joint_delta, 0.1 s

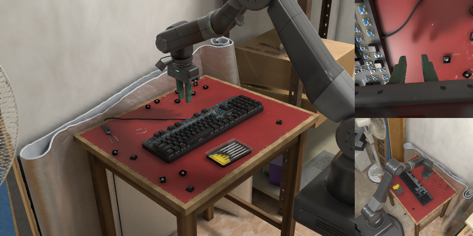R joints -8 50 64 -1 66 101, 671 10 61, -1 -2 -100, 100 -6 0, 27. Torso joints 323. Base. Camera -246 918 710, 63 -60 -49, -71 -71 -5

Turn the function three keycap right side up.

R463579416316558598500 B500500500
